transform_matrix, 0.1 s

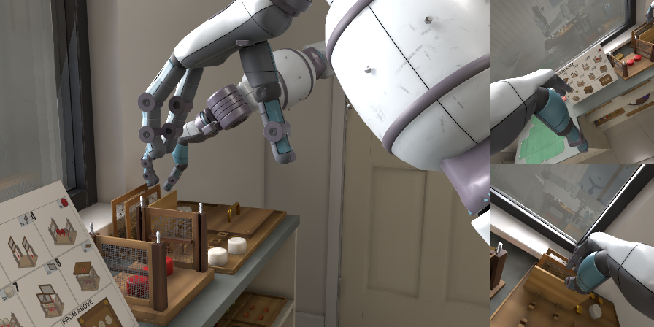R 862 -122 170, 26 0 -96, 96 -1 26, 18, tips 22 38 153, 34 77 155, 9 77 154. L 460 546 411, 0 1 -100, -100 2 0, 119, tips 21 14 152, 30 -130 154, 6 -130 154. Base. Camera 230 1171 543, 30 -93 -23, -95 -31 0
right matrix: 0.011 0.965 0.263 0.862 1.000 -0.012 0.001 -0.122 0.004 0.263 -0.965 0.170; gripper: 0.018; thumb: 0.022 0.038 0.153; index: 0.034 0.077 0.155; middle: 0.009 0.077 0.154
left matrix: -0.023 -1.000 -0.001 0.460 -1.000 0.023 0.007 0.546 -0.007 0.001 -1.000 0.411; gripper: 0.119; thumb: 0.021 0.014 0.152; index: 0.030 -0.130 0.154; middle: 0.006 -0.130 0.154
base: 0.000 0.000 0.000

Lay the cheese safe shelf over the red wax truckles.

right matrix: 0.015 0.961 0.276 0.862 1.000 -0.015 -0.003 -0.122 0.001 0.276 -0.961 0.157; gripper: 0.014; thumb: 0.022 0.041 0.153; index: 0.034 0.075 0.154
left matrix: -0.023 -1.000 -0.001 0.459 -1.000 0.023 0.007 0.546 -0.007 0.001 -1.000 0.410
